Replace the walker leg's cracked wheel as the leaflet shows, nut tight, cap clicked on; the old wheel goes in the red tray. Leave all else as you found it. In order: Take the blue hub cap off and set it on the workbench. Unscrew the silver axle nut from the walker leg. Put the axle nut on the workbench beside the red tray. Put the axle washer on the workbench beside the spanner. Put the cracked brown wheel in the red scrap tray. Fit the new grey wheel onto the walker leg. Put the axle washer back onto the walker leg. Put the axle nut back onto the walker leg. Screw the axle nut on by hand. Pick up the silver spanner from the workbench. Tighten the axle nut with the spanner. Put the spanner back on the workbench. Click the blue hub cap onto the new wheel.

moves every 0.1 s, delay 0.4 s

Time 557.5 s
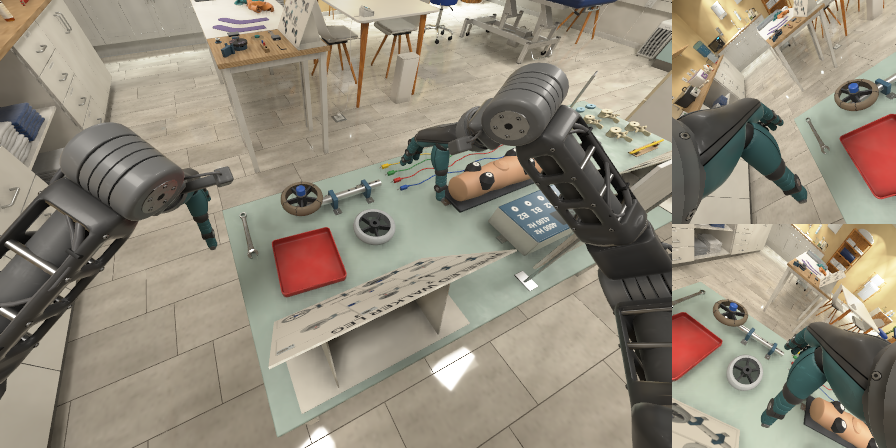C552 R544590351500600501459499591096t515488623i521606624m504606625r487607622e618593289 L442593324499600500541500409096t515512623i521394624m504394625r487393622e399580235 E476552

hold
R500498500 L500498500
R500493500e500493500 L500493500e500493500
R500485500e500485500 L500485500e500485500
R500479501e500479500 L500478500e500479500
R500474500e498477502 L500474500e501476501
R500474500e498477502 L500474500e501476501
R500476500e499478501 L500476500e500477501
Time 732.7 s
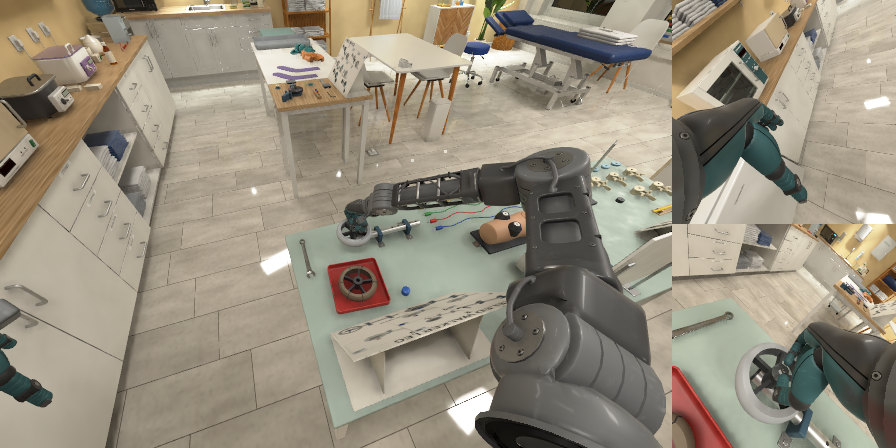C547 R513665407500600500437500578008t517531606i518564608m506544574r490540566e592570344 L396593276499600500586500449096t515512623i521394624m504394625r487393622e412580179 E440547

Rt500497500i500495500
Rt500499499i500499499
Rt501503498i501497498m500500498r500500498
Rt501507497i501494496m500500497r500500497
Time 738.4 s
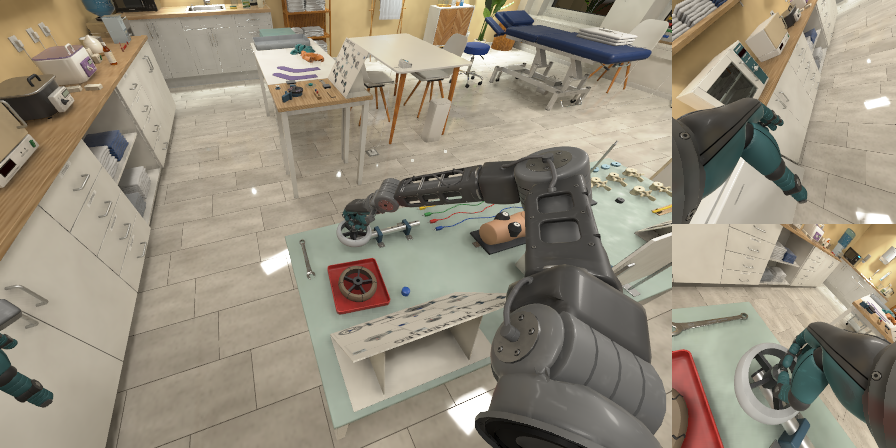C547 R513665407500600499433501574001t518534606i519558608m506544568r490541560e592570344 L396593276499600500586500449096t515512623i521394624m504394625r487393622e412580179 E440547

R500500499501550500500m500501498r500501499
R500500499501554499500
R499500499501557499500e470544506
R499500499500558499500
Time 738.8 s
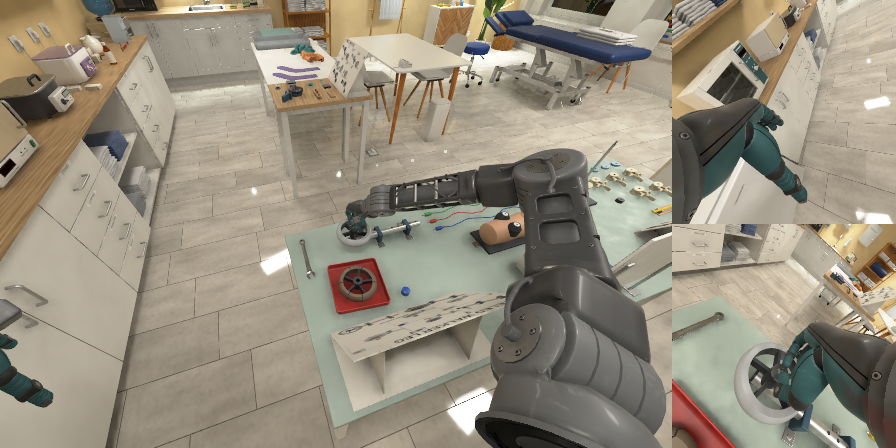C547 R513666407500600499466501594001t518534606i519558608m506544565r490542557e590573345 L396593276499600500586500449096t515512623i521394624m504394625r487393622e412580179 E440547

R499500499500558499500
R499500499500558499500
R499500499500548499500t500504499i500496498
R499500499500526499500t500501500i500499500
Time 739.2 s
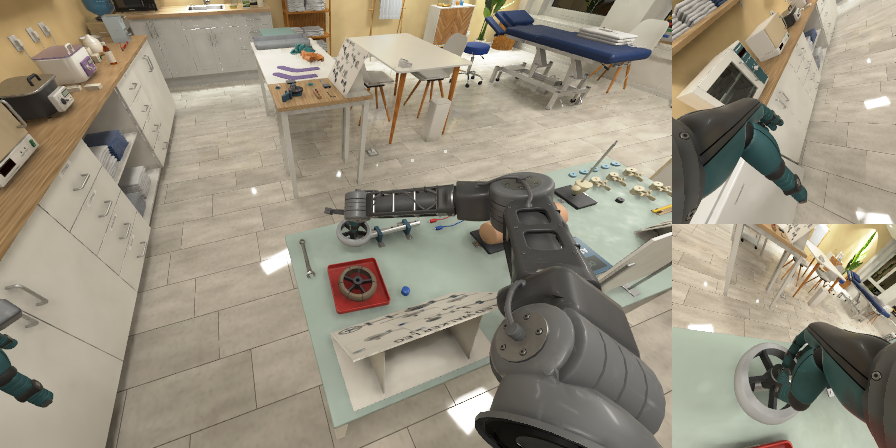C547 R514666406499600500543500590002t518534606i519558608m506545563r490542556e580590347 L396593276499600500586500449096t515512623i521394624m504394625r487393622e412580179 E440547

R500500500t500498500i500502500
Rt500495500i500504499
hold
Rt501498500i500504500m500500502r500499502
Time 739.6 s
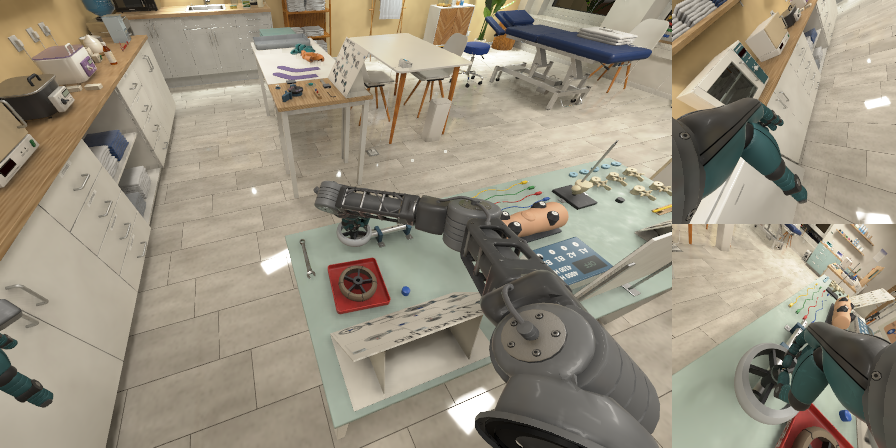C547 R513666406499600500592501539002t517534606i519558608m506545563r490542556e565601347 L396593276499600500586500449096t515512623i521394624m504394625r487393622e412580179 E440547

R500500500500490500500i499502500m500499506r500499505
R500500501500468500500t500501500m500500506r500499505
R502501502500450500500m500500506r500499506
R502500502499443500500m500500505r500499505
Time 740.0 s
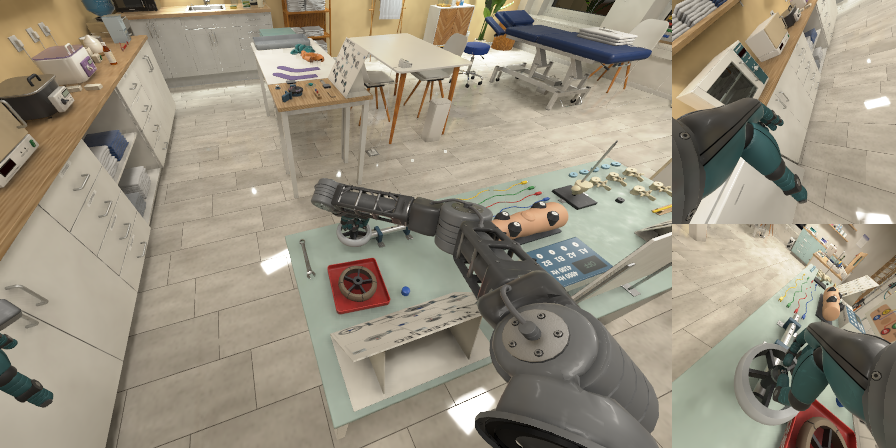C547 R513666406500600500593500537008t517530606i519562607m506545563r490542556e564602347 L396593276499600500586500449096t515512623i521394624m504394625r487393622e412580179 E440547

R500500502499442501500m500499504
R499500501499442501500
R500500501499444501500
R500499501499448501500
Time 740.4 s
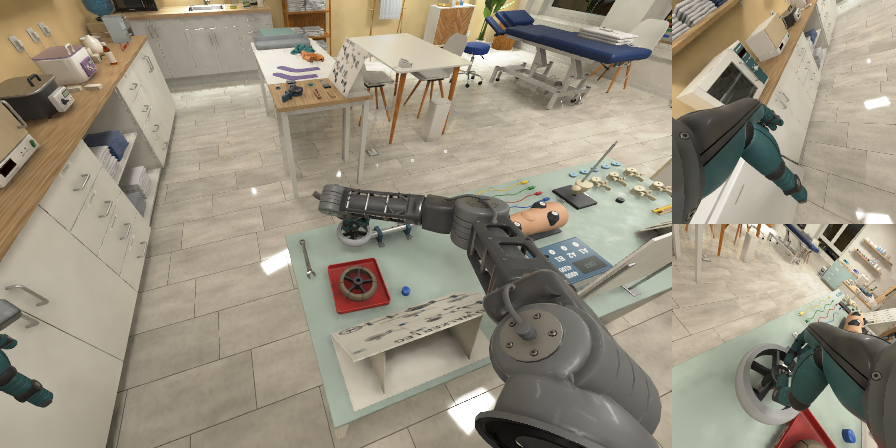C547 R514666406500600500564500577008t518531606i518563607m506544571r490541563e579592347 L396593276499600500586500449096t515512623i521394624m504394625r487393622e413580179 E440547

R500500501499452502500r500500501
R500500501500462502500m500500501
R500499501500473501500
R499499501499478501500
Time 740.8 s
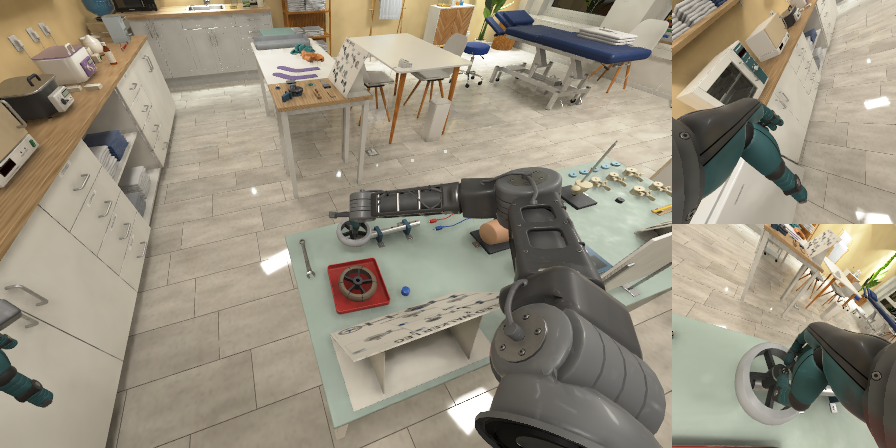C547 R513666407501600500487500599007t518531606i518563607m506543574r490540565e590575345 L396593276499600500586500449096t515512623i521394624m504394625r487393622e412580179 E440547

R499500501499479501500
R500500501500479501500
R500499501500483501500t500505500i500496500
hold
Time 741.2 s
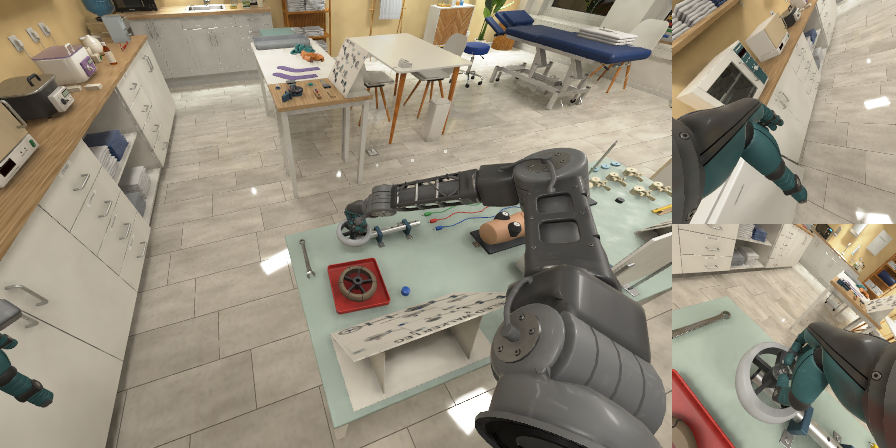C547 R513666407501600500441501580007t518531606i518563607m506543574r490540566e591570344 L396593276499600500586500449096t515512623i521394624m504394625r487393622e412580179 E440547

R499500500500498500500i500495500
Rt500497500i500495500
Rt500497500i500500501
Rt500501499i500499499m500500499r500500499
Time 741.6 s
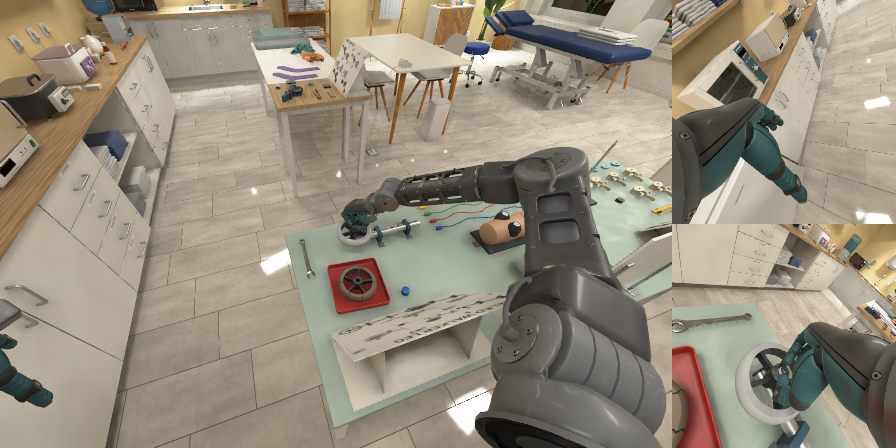C547 R513666407500600500422500563004t518533606i518561608m506543574r490540566e591570344 L396593276499600500586500449096t515512623i521394624m504394625r487393622e412580179 E440547

Rt501506498i501496497m500500497r500500497
Rt501509497i502493496
R501500500500504500500t501507497m500500497r500500497
R501500499500512500500t501507497i501493496m500500497r500500497
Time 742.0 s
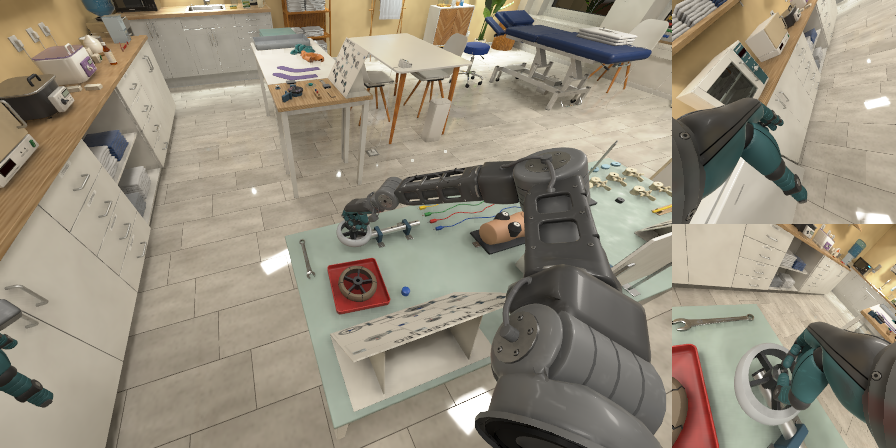C547 R513666407500600500422500562004t517532606i518559608m506543574r490540566e591570344 L396593276499600500586500449096t515512623i521394624m504394625r487393622e412580179 E440547

R501501499500519499500m500500497r500500497
R500501500500521499500i501492496m500500497r500500497
R500500500501521500500m500500497r500500497
R500500500501522500500
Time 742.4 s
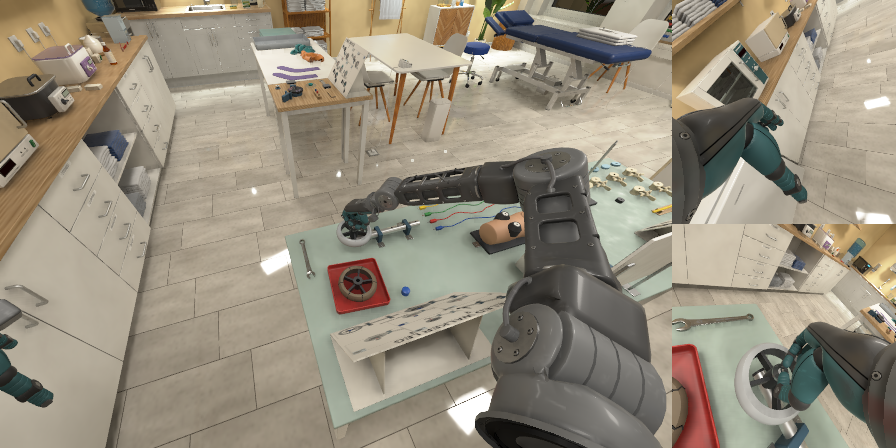C547 R513666407500600500424500566001t518534606i519558608m507543571r490540562e591570344 L396593276499600500586500449096t515512623i521394624m504394625r487393622e412580179 E440547

R500501499500531500500m500500497r500501498
R500500499500543500500
R500500499501551500500
R500500499501555499500m500501498r500501499
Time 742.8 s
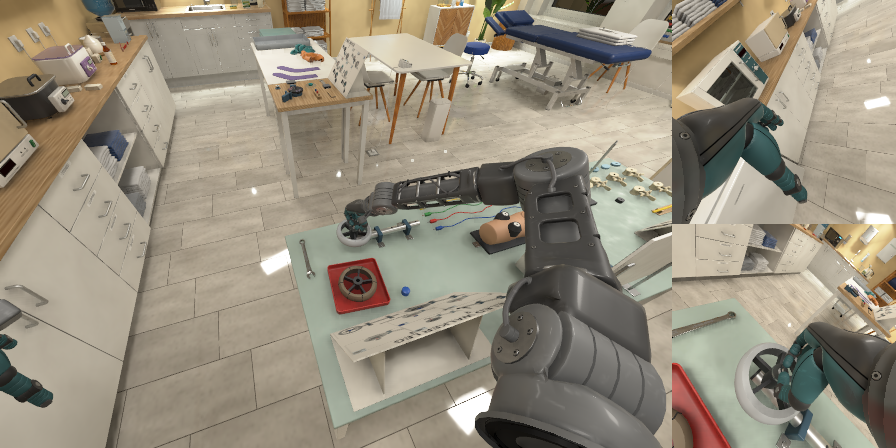C547 R513666407500600500447500585001t518534606i519558608m507543567r490540559e591570344 L396593276499600500586500449096t515512623i521394624m504394625r487393622e412580179 E440547

R500500499500557499500e470545505
R500500499500558499500
R499499499500558499500m500501500r499501499
R499500499500558499500
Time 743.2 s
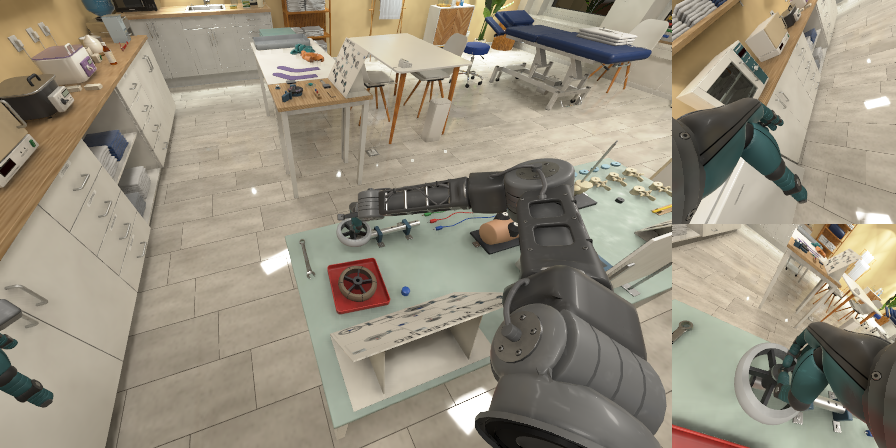C547 R513666407499600500507500600001t518534606i519558608m507543564r490541557e586582346 L396593276499600500586500449096t515512623i521394624m504394625r487393622e412580179 E440547

R499500499500543499500
R499500499500521499500
hold
hold
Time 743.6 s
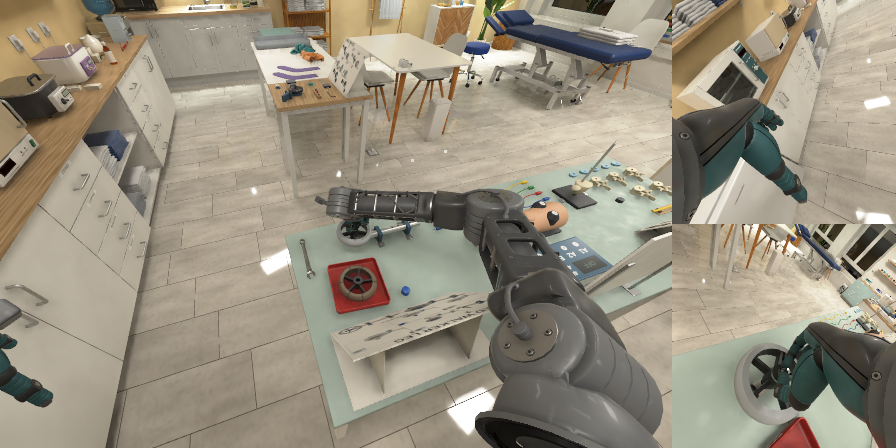C547 R513666406499600500579501562002t518534606i519558608m507545563r490543556e569599347 L396593276499600500586500449096t515512623i521394624m504394625r487393622e412580179 E440547

hold
Rt500503499i500497498
R500501501499496500500t500499500i500501500
R501501501499477500500t500497501i500502500
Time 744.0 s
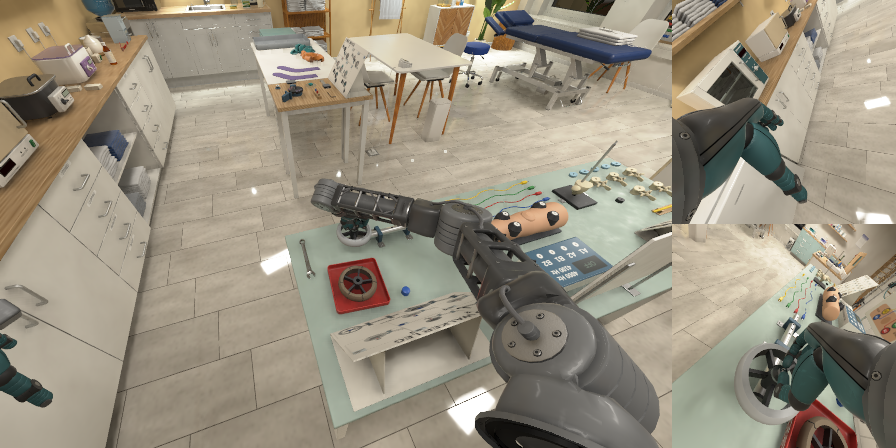C547 R513666406500600501593500536002t518534606i519558608m507545563r489543556e564602346 L396593276499600500586500449096t515512623i521394624m504394625r487393622e412580179 E440547

R501501502500456501500t500495501i500504500
R502501501500445500500t500497500e546462501
R501500502499442500500i499504500m500500501r500500501
R500500502499442501500i500502500
R500500501499443501500i500501500m500499504r500498504
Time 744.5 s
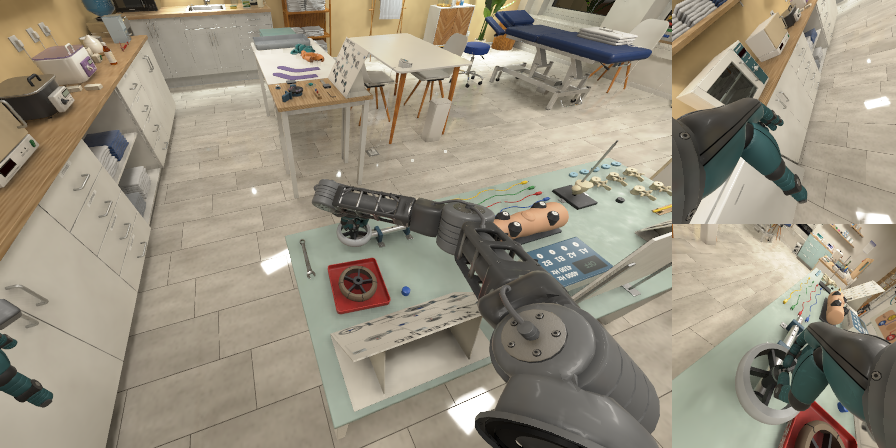C547 R513666406500600500583500556005t517532606i519559608m507545563r489543556e572598346 L396593276499600500586500449096t515512623i521394624m504394625r487393622e412580179 E440547

R500500500499447501500
R499499501499451502500m500499505r500499505
R499500501499459502500i499500500m500500505r501499505
R500500502500469501500m500500505r501499505
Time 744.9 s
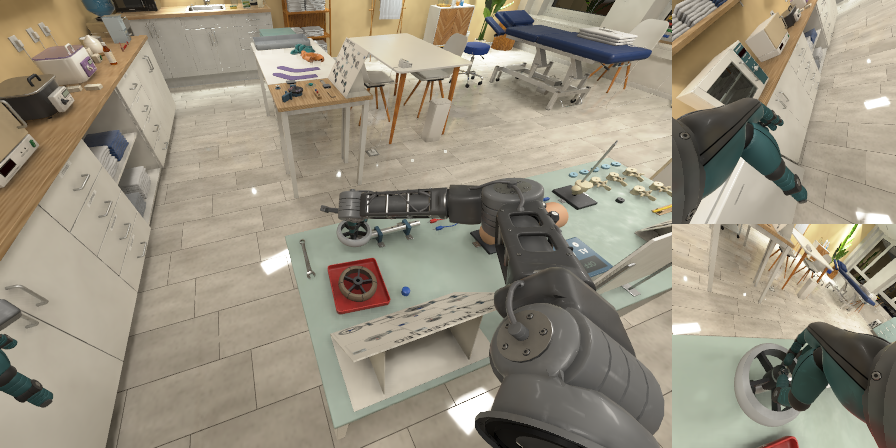C547 R514666407501600500514500599009t517530606i518563608m507545564r489543557e587580346 L396593276499600500586500449096t515512623i521394624m504394625r487393622e412580179 E440547

R499499501500477501500m500500504
R500500501499479501500r500500502
R500500501499479501500
R500500501500480501500t500505500i501495500m500500501
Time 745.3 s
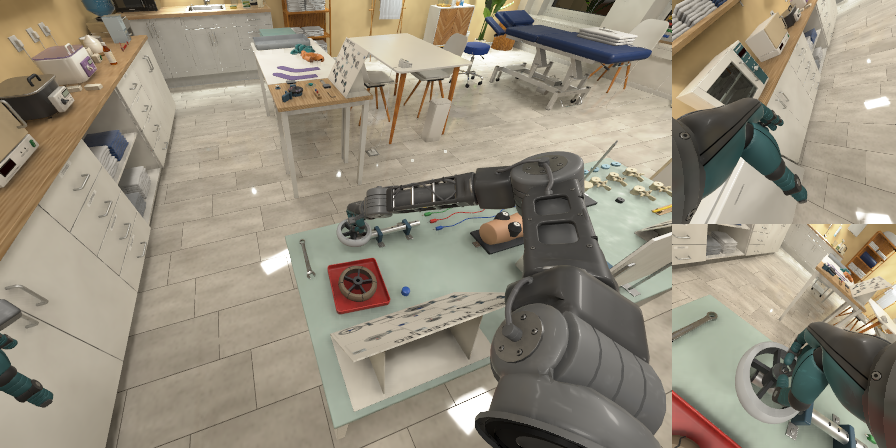C547 R513666407501600500451501587008t517530606i518563608m507544571r490540563e591571344 L396593276499600500586500449096t515512623i521394624m504394625r487393622e412580179 E440547

R499500500500487501500
R499500500500495500500i501495500
Rt500498500i500495500
Rt500499499i500498499
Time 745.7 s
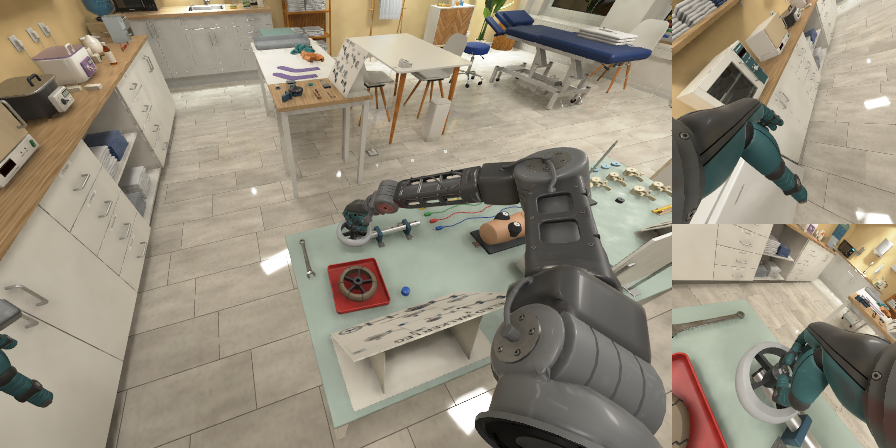C547 R513666407500600500427500568008t517530606i518563608m507544573r490540566e591570344 L396593276499600500586500449096t515512623i521394624m504394625r487393622e412580179 E440547

Rt501503498i501496497m500500498r500500499
Rt501507497i501495496m500500497r500500497
Rt501507497i501494496m500500497
R500500499500501500500t500507497i501492496m500500497r500500497
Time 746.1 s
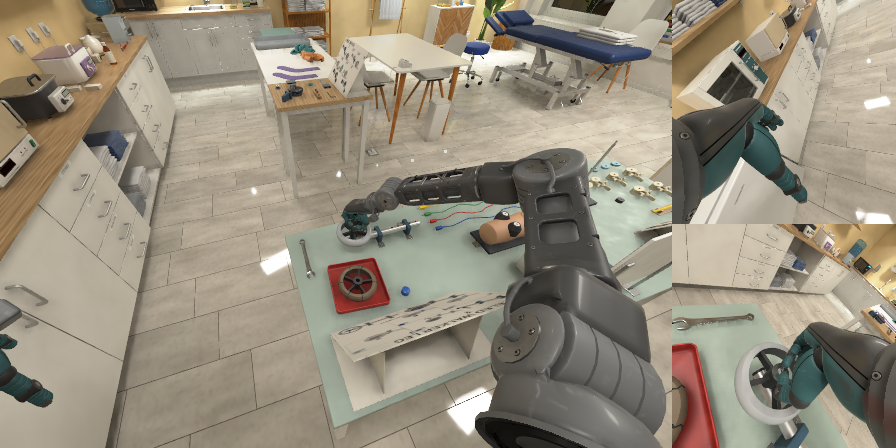C547 R513666407500600500422500562003t517532607i518558609m507544574r490540566e591571344 L396593276499600500586500449096t515512623i521394624m504394625r487393622e412580179 E440547

R501500499500507500500t501507497m500500497r500500497
R501500499500515499500m500500497
R501501500500520499500m500500497r500500497
R501501500500521500500
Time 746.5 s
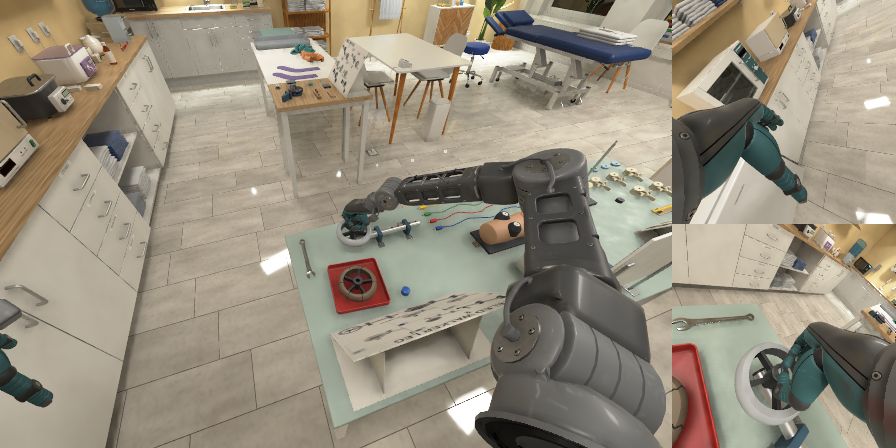C547 R513666407500600500422500563002t518534606i518558608m507544570r490540563e591571344 L396593276499600500586500449096t515512623i521394624m504394625r487393622e412580179 E440547

R501500500501521500500m500500497r500501497
R501501499501525500500
R500500499500536500500t500507497m500500497
R500500499500546500500m500501498r500501499
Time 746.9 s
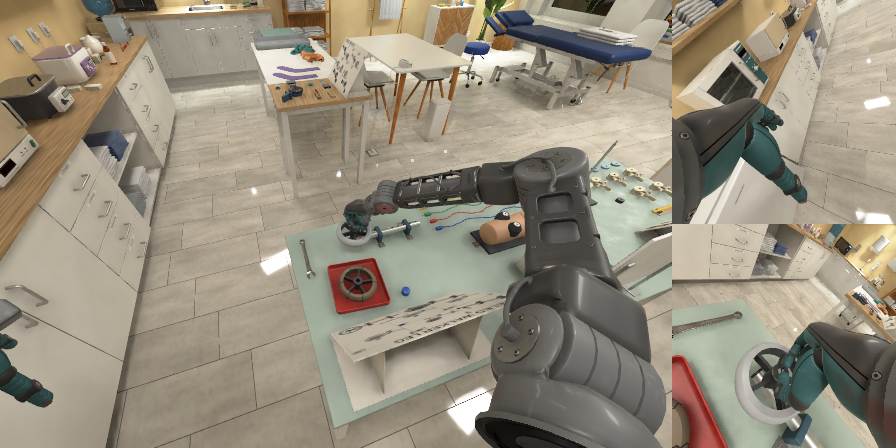C547 R513666407500600499440501580001t518534606i518558608m507544567r490540559e591570344 L396593276499600500586500449096t515512623i521394624m504394625r487393622e412580179 E440547

R500500499501553499500
R500500499501557499500
R500500499500558499500r500501499
R500499499500558499500e459544503
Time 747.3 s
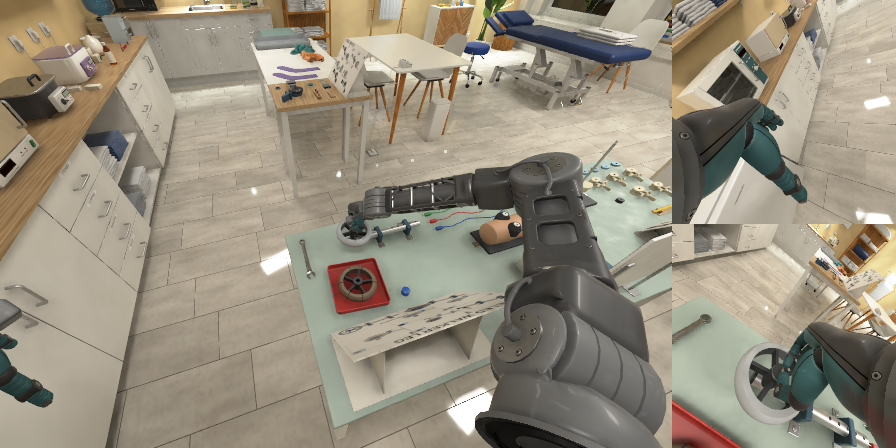C547 R513666407500600499485501599002t518534606i518558608m507544563r490542557e590575345 L396593276499600500586500449096t515512623i521394624m504394625r487393622e412580179 E440547

R499499499500558499500
R499499499500554499500t501505498i502494497
R499500499500534499500t501502499i501498499
R500500500500513499500t500499500i500501500
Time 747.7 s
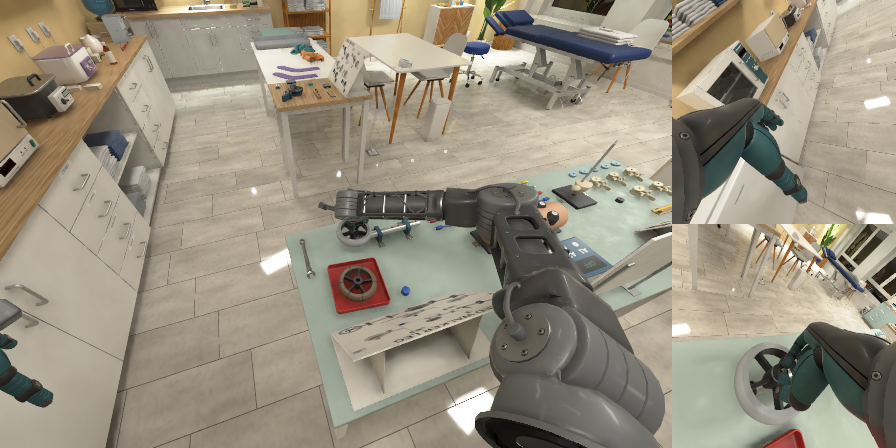C547 R514666406499600500563501578002t517534606i518557608m507545563r490543556e577594347 L396593276499600500586500449096t515512623i521394624m504394625r487393622e412580179 E440547

R500501500t500496501i499503499
Rt500495501i499505500
R500500500499500500500i499504500
R500500500t500500499i499503500m500499504r500498504
